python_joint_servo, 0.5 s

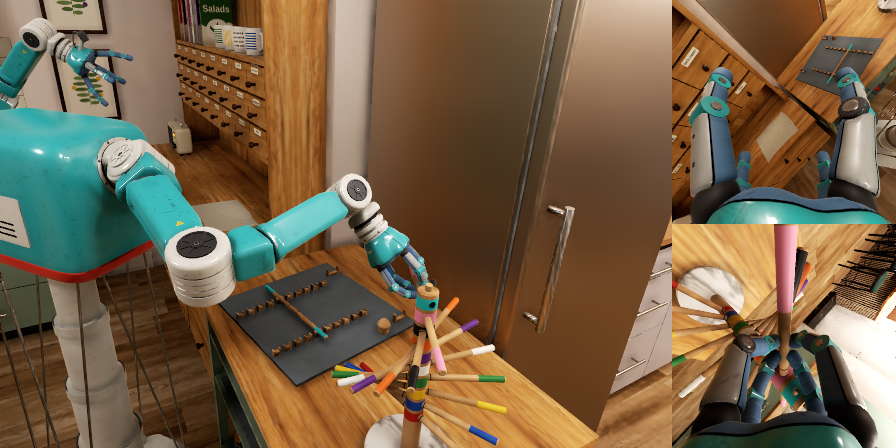R joints -52 60 59 107 -139 83 -87, 105 -818 1175, 2 -67 -74, -45 -66 60, 13, tips 0 -13 123, 14 0 123, 0 13 123, -13 0 123. L joints 70 67 -12 128 -77 76 -56, 360 146 1455, 43 -72 -55, -80 -59 14, 126, tips 0 73 123, 73 0 123, 0 -73 123, -73 0 123. Torso joints 624. Base. Camera -629 -966 1628, 84 36 -41, 40 -91 2
right.servo_j([-0.911, 1.051, 1.022, 1.863, -2.429, 1.451, -1.513])
right.gripper.move(0.013)
right.move_thumb(0.000, -0.013, 0.123)
right.move_index(0.014, 0.000, 0.123)
right.move_middle(0.000, 0.013, 0.123)
right.move_ring(-0.013, 0.000, 0.123)
left.servo_j([1.221, 1.171, -0.209, 2.237, -1.347, 1.329, -0.972])
left.gripper.move(0.126)
left.move_thumb(0.000, 0.073, 0.123)
left.move_index(0.073, 0.000, 0.123)
left.move_middle(0.000, -0.073, 0.123)
left.move_ring(-0.073, 0.000, 0.123)
torso.move(0.624)
base.move(0.000, 0.000, 0.000)

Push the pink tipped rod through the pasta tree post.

right.servo_j([-0.927, 1.035, 1.040, 1.850, -2.423, 1.431, -1.538])
right.gripper.move(0.000)
right.move_thumb(0.000, 0.002, 0.114)
right.move_index(-0.007, 0.000, 0.111)
right.move_middle(-0.001, -0.013, 0.104)
right.move_ring(0.014, 0.000, 0.103)
